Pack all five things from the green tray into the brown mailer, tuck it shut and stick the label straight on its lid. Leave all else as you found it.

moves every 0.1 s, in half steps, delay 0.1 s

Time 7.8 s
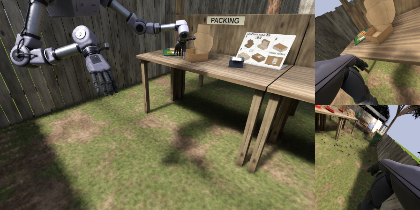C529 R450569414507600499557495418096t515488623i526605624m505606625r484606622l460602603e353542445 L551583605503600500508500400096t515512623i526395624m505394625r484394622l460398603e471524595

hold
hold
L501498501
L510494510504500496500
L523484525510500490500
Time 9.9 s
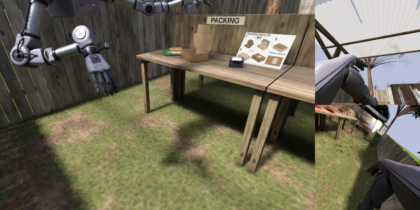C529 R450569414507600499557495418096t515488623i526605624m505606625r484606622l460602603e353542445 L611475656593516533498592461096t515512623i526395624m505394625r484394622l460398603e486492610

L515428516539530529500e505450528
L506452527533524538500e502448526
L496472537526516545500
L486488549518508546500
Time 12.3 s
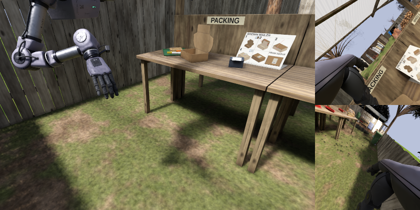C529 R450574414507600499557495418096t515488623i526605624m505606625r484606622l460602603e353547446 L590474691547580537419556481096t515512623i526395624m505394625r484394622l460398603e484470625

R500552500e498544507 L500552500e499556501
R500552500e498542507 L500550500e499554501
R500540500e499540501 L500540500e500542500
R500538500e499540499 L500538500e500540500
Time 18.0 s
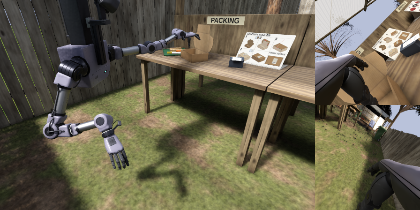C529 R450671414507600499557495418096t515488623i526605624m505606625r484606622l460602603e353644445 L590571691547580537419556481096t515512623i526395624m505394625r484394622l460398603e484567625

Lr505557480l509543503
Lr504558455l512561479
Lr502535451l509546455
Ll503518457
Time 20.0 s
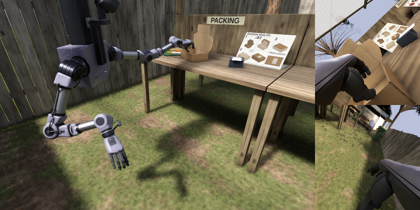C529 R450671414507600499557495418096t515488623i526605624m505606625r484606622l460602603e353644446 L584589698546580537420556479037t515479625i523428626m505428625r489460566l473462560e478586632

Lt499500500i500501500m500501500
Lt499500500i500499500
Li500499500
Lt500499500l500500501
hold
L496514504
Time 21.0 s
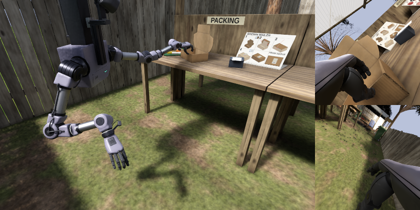C529 R450671414507600499557495418096t515488623i526605624m505606625r484606622l460602603e353644446 L582598700547580537420556480034t515478624i523429625m505429625r489460566l473462560e475591634

L498542507
L498528504
hold
hold
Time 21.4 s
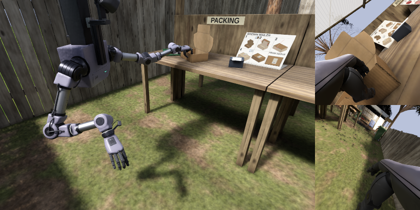C529 R450671414507600499557495418096t515488623i526605624m505606625r484606622l460602603e353644446 L582604701547580537420556480034t515478624i523429625m505429625r489460566l473462560e474594635

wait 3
Lt500498500i500502500m500502500
Lt500495500i500504500m500505500
Li500504500m500505500
Lt500495500i500504500m500505500
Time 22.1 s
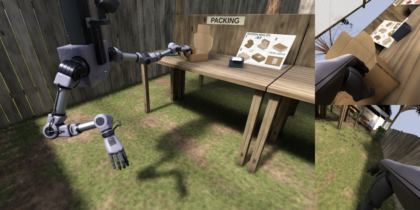C529 R450671414507600499557495418096t515488623i526605624m505606625r484606622l460602603e353644446 L582604701547580537420556480026t515474624i522432625m505433625r489460566l473462560e474594635

Lt500496500i500504500m500505500
Lt500496500i500504500m500505500
Lt500496500i500505500m500505500
Lt500496500i500505500m500505500
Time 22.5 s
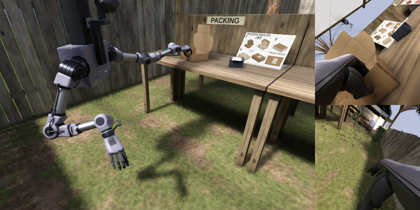C529 R450671414507600499557495418096t515488623i526605624m505606625r484606622l460602603e353644446 L582604701547580537420556480016t515469624i522437625m505439625r489460566l473462560e474594635

Lt500496500i500505500m500505500
Lt500496500i500505500m500505500
Lt500496500i500505500m500505500
Lt500495500i500505500m500505500
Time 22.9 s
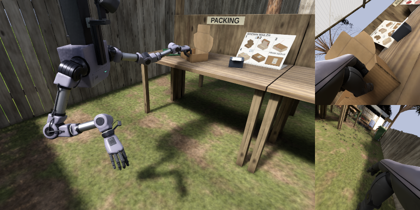C529 R450671414507600499557495418096t515488623i526605624m505606625r484606622l460602603e353644446 L582604701547580537420556480006t515465625i521443625m505445626r489460566l473462560e474594635

Lt500501500m500501500
Lt501493498i500503499m500503498l500500499
Lt502485495i499507497m500506496r500500497l500500497
Lt503478492i499509496m500509495
L497500494500502500500m500509495r500500497l500500497
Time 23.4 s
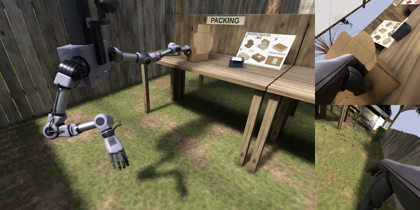C529 R450671414507600499557495418096t515488623i526605624m505606625r484606622l460602603e353644446 L582604701546580537419556480001t515463624i521446625m505446625r489460564l473462557e474594635

L487498474501508499500i499508497m500510495r500500497l500500498
L476498454501516499500r500500497l500500498
L466500435500524500500r500500497l500500498
L464498427499528499500
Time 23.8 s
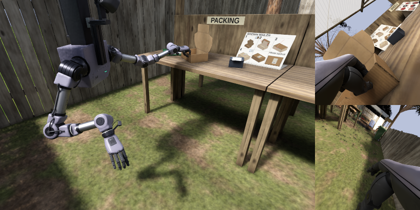C529 R450671414507600499557495418096t515488623i526605624m505606625r484606622l460602603e353644445 L577604692550580533418556489000t515462624i521447625m505447625r489460560l473462555e463603642

L465498423499532499500r500499497l500499498
L467498421499534499500
L470498421499534499500
L471498420499536499500r500499499l500499498
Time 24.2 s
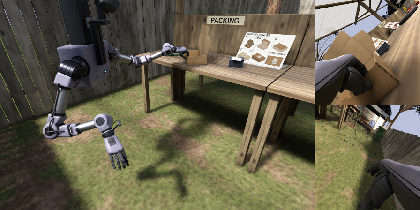C529 R450671414507600499557495418096t515488623i526605624m505606625r484606622l460602603e353644445 L570603675556580521417556508000t515462624i521447625m505447625r488459557l473462553e447604654

L475500421499538499500
L482498426499538499500
L488498432499538499500r500499499l500499499
L493498438497538500500
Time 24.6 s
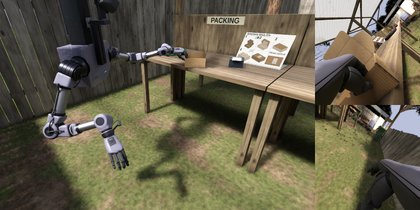C529 R450671414507600499557495418096t515488623i526605624m505606625r484606622l460602603e353644445 L566604659560580505422556529000t515462624i521447625m505447625r488458556l472460551e439597661

L499498441499538501500
L506498445500538500500
L513498449499538499500
L517498454499536499500
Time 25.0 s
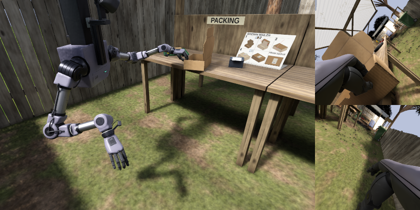C529 R450671414507600499557495418096t515488623i526605624m505606625r484606622l460602603e353644446 L566604647558581489433555549000t515462624i521447625m505447625r488457556l472460551e445599658

L517496462499530499500
L512496475499520499500
L506498489499510499500
hold
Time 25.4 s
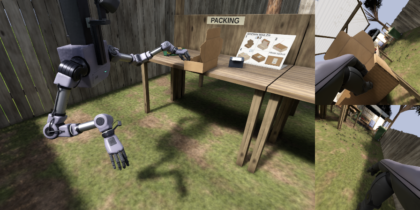C529 R450671414507600499557495418096t515488623i526605624m505606625r484606622l460602603e353644446 L568603640556580479442556559000t515462624i521447625m505447625r488457556l472460551e453601652

L500500500
hold
hold
hold
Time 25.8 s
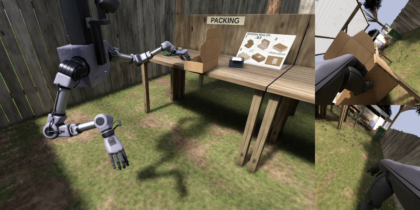C529 R450671414507600499557495418096t515488623i526605624m505606625r484606622l460602603e353644446 L568603640556580479442556559000t515462624i521447625m505447625r488457556l472460551e453601652

hold
L501498501
hold
hold
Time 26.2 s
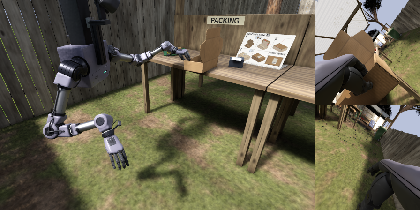C529 R450671414507600499557495418096t515488623i526605624m505606625r484606622l460602603e353644446 L569603641556580479441556559000t515462624i521447625m505447625r488457556l472460551e453601652

hold
Lt502487496i500504499m500507497
Lt500497499i500501500m500502499
Lt500501500i500500499m500499500
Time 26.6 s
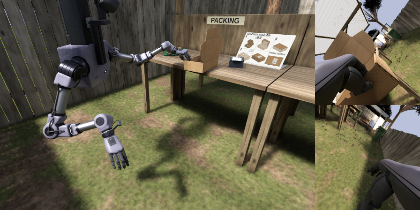C529 R450671414507600499557495418096t515488623i526605624m505606625r484606622l460602603e353644446 L569603641556580479441556559002t514463625i521446625m505446626r488457556l472460551e453601652

Li500500499
Li500499500
Lt500500499i500499500m500499499
Lt500503499i500496500m500496499
Lt501507499i501491500m500490499r500501504l500501503
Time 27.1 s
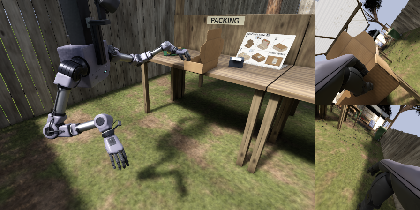C529 R450671414507600499557495418096t515488623i526605624m505606625r484606622l460602603e353644446 L569603641556580479442556559006t514465624i521445625m505444625r488457556l472460551e453601652

Lt501510500i501489501m500488500r500502506l500501504
Lt500509501i501490501m500490501r500502507l500501505
Lt500505501r500501505l500501505
Lm500498500r500500504l500501504
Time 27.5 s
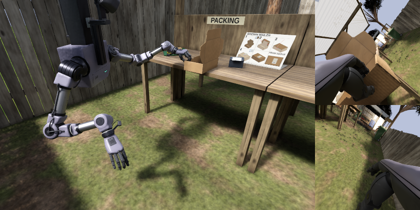C529 R450671414507600499557495418096t515488623i526605624m505606625r484606622l460602603e353644446 L569603641556580479442556558028t515475624i522432625m505432625r489460563l473461555e453601652

Ll500501503
hold
L499492499
L496468496
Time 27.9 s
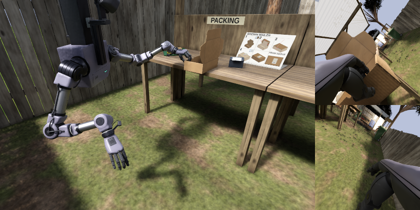C529 R450671414507600499557495418096t515488623i526605624m505606625r484606622l460602603e353644446 L569603641556580479442556558030t515476625i522431625m505431625r489460565l473462559e453601652

L494442497
L496428507501496501500
L499432525500488503500
L507462562497474503500
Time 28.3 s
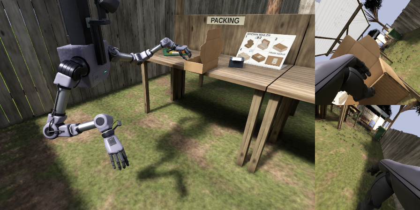C529 R450671414507600499557495418096t515488623i526605624m505606625r484606622l460602603e353644446 L568590641556580481440556557030t515476625i522431625m505431625r489460566l473462559e455597653

L511494597496462504500
L509516615497456506500
L505524619498456504500
L499526616500458503500
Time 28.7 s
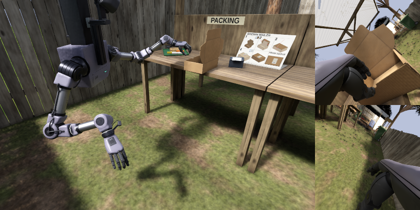C529 R450671414507600499557495418096t515488623i526605624m505606625r484606622l460602603e353644445 L570590662557582494425555537030t515476625i522431625m505431625r489460566l473462559e454595654

L494528616501460501500
L487528617504460502500
L480526615506462500500
L474524615507462499500
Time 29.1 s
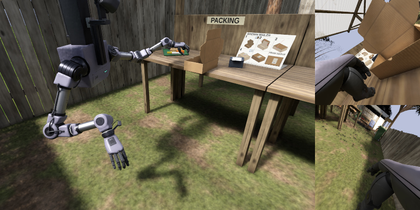C529 R450671414507600499557495418096t515488623i526605624m505606625r484606622l460602603e353644445 L568595688555583511417553514030t515476625i522431625m505431625r489460566l473462559e452594656

L468524615510462499500
L464520611510464499500
L457518612511464500500
L450512610513466499500
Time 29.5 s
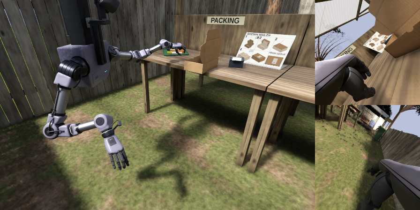C529 R450671414507600499557495418096t515488623i526605624m505606625r484606622l460602603e353644445 L561599713550581529416554495030t515476625i522431625m505431625r489460566l473462559e449593657

L450506599514470498500
L458502578513476499500
L470500553510482499500
L487500526
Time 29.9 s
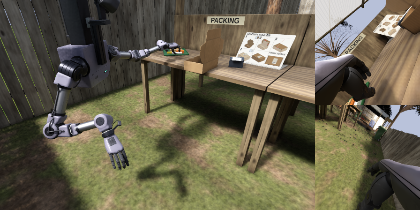C529 R450671414507600499557495418096t515488623i526605624m505606625r484606622l460602603e353644445 L552600732543578546419555483030t515476625i522431625m505431625r489460566l473462559e448592659

hold
hold
hold
hold
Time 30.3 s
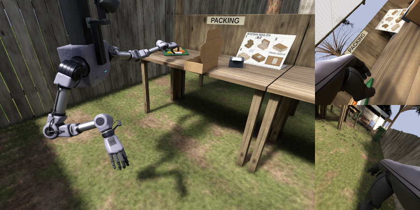C529 R450671414507600499557495418096t515488623i526605624m505606625r484606622l460602603e353644446 L551600735543577548419556482030t515476625i522431625m505431625r489460566l473462559e448592659

hold
B496502500
B489508498
B479515496
B469522495
B460527494
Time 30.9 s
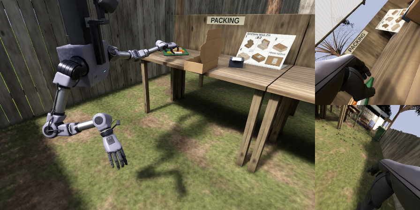C529 R445670419507600499556495418096t515488623i526605624m505606625r484606622l460602603e346644453 L548600738543577547419556482030t515476625i522431625m505431625r489460566l473462559e442592665

B454531492
B449535491
B447537490
B445538490
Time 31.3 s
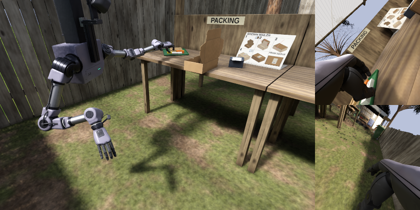C529 R425671436507600499554495416096t515488623i526605624m505606625r484606622l460602603e326644473 L536600752544577546419556484030t515476625i522431625m505431625r489460566l473462559e428592683

B447536491
B450534492
B455531492
B462526493
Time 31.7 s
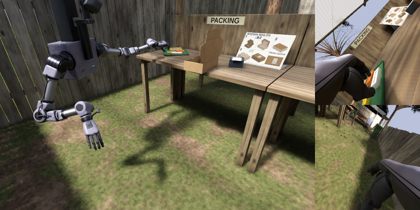C529 R404671455507600498552495415096t515488623i526605624m505606625r484606622l460602603e307644494 L523600769545577545418556487030t515476625i522431625m505431625r489460566l473462559e414592701

B472520495
B481514497
B491506498
hold
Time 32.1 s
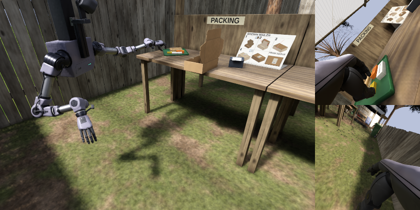C529 R393671465507600498551495414096t515488623i526605624m505606625r484606622l460602603e299644503 L517600777546577545418556488030t515476625i522431625m505431625r489460566l473462559e409592709

hold
hold
hold
hold
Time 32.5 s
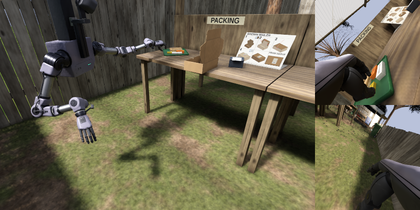C529 R394671464507600498551495414096t515488623i526605624m505606625r484606622l460602603e299644503 L517600776546577544418556488030t515476625i522431625m505431625r489460566l473462559e409592708

hold
hold
hold
hold
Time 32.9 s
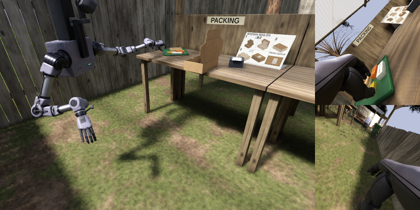C529 R394671464507600498551495414096t515488623i526605624m505606625r484606622l460602603e299644503 L517600776546577545418556488030t515476625i522431625m505431625r489460566l473462559e409592708

L500518500t500498500i500501500m500501500
L500538500t500497500i500502500
L501548501t500492498i500504499m500503499r500500499l500500499
L504546504t500498500i500501500m500501500r500500501l500500501
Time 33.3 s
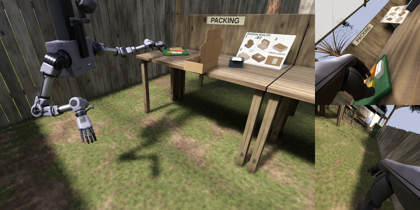C529 R394671465507600498551495414096t515488623i526605624m505606625r484606622l460602603e299644503 L517605777546577545418556488027t515474625i522432625m505431625r489460565l473462559e409594708

L509542505t500501500l500500501
L509534505
L503518503t500502500
L499506501
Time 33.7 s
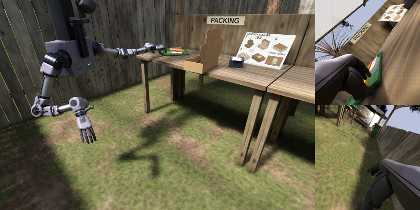C529 R394671465507600498551495414096t515488623i526605624m505606625r484606622l460602603e299644503 L519614778546577544418556488025t515473624i522433625m505432625r489460566l473462560e412596704

hold
hold
L503502500t500499500i500502500m500501500
L501504501t500496500i499505500m500505500
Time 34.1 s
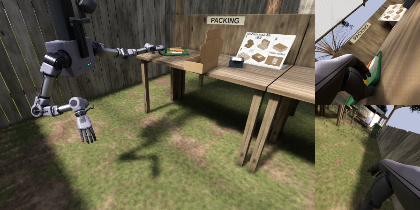C529 R393671465507600498551495414096t515488623i526605624m505606625r484606622l460602603e299644503 L518614778546577545418556488026t515474624i522433625m505432625r489460566l473462560e413596704

L500506500i499505500
L500506500t500496500i499506500m500505500
L500506500t500497500i499506500m500505500
L500508500t500497500i499506500m500505500
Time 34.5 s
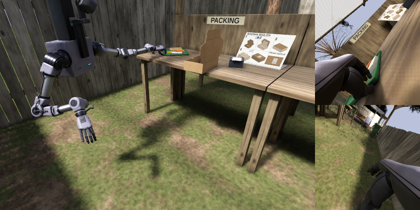C529 R393671465507600498551495414096t515488623i526605624m505606625r484606622l460602603e299644503 L518615778546577545418556488015t515468624i522440626m505438625r489460566l473462560e413596704

Lt500497501i499506500m500505500
L500506500t500498501i499506500m500505500
Lt501503501i500505500m500505500
L500504497m500505500
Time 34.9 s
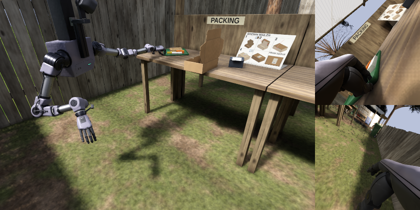C529 R393671465507600498551495414096t515488623i526605624m505606625r484606622l460602603e299644503 L518616778546577545418556488003t514464624i521447626m505444626r489460566l473462560e413596704

L498504479499496501500t501495498i500504498m500502498r500500499l500500499
L495502458499492501500t502485496i499507497m500505497r500500497l500500497
L493502437500490500500t503478492i499511495m500509494
L495500422500488500500t503480492i499512494m500511494r500500497l500500497
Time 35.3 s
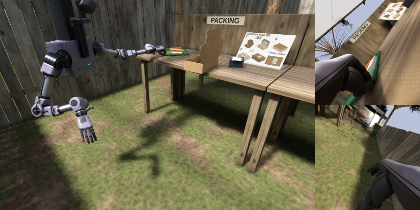C529 R394671465507600498551495414096t515488623i526605624m505606625r484606622l460602603e299644503 L518615773544577546418555485000t514461624i521448626m505445625r489459564l473462558e405601707

L498498417501486499500i499514494r500500497l500500498
L502498418500486497500m500509496r500500497l500500498
L502500418499486499500r500500497l500500498
L504500419497486500500t503484494i499512495m500507497r500499497l500500498
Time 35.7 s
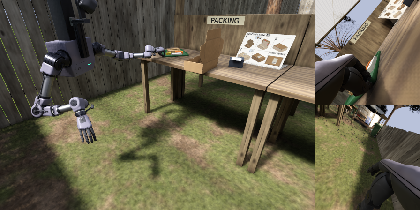C529 R393671465507600498551495414096t515488623i526605624m505606625r484606622l460602603e299644503 L517615756539577551421556477000t514461623i521449625m505447624r489459561l473462555e399605709

L505500421500488500500t503486495i499511495m500506497l500499498
L506500422500488500500t503487496i499510496m500506498r500499497l500499498
L506500419499486499500m500505498l500499498
L511500417497486500500t503485495m500506498r500499498
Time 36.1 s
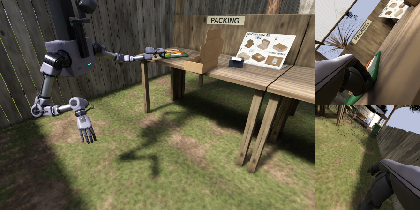C529 R393671465507600498551495414096t515488623i526605624m505606625r484606622l460602603e299644503 L517615739534577555423556469000t514461624i521449625m505447624r488458557l473461552e404614700

L512500419499488501500t503483493i499512495m500507497r500499499l500499499
L512500419500488500500t503481492i499513494m500508496
L513500420500486500500t504480492i499514494l500499499
L515500421500486500500t503484494i499512495m500507497
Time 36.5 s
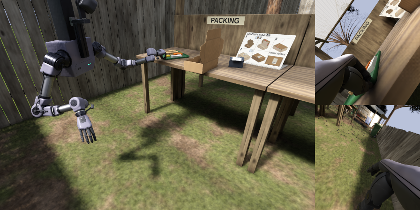C529 R393671465507600498551495414096t515488623i526605624m505606625r484606622l460602603e299644503 L519615722529577557427556461000t514461624i521449625m505447624r488457556l472460551e413623684

L515500421500488500500t504481492i499513494m500508496
L516500423500488500500t504484493i499512495m500507497
L516500423500488500500t503486494i499511495m500505497
L518500421500490500500m500505498
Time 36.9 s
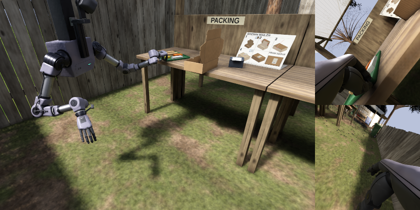C529 R393671465507600498551495414096t515488623i526605624m505606625r484606622l460602603e299644503 L522615705523577560431556454000t514461624i521449625m505447624r488457556l472460550e421627665

L518500421500490500500t503486495i499510496
L519500423500488500500
L521500424500488500500m500504498
L521500424499490499500
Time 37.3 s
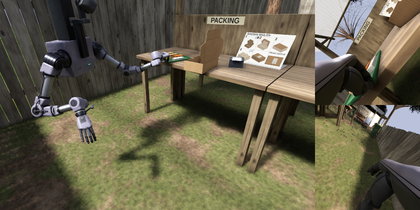C529 R393671465507600498551495414096t515488623i526605624m505606625r484606622l460602603e299644503 L525615688517577562435556449000t514461624i521449626m505447624r488457556l472460550e428625648

L521500424497490500500
L522500423499490501500
L522500423500490500500
L522500423500490500500
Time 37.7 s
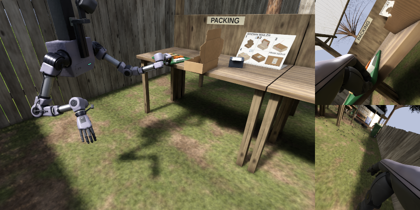C529 R393671465507600498551495414096t515488623i526605624m505606625r484606622l460602603e299644503 L529615672512577563439556444000t514461624i521449626m505447624r488457556l472460550e433619634

L524500424500490500500
L524500424499492499500
L524500427499492499500
L524502427500492500500m500504499
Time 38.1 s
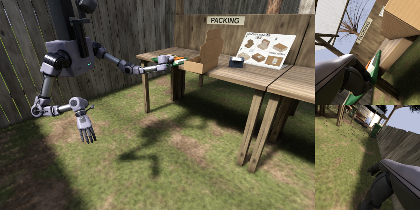C529 R394671465507600498551495414096t515488623i526605624m505606625r484606622l460602603e299644503 L533615656508577564443556440000t514461624i521449626m505447624r488457556l472460550e438608622

L520500440500494500500
L514500458499496499500
L506502478i499511495
hold
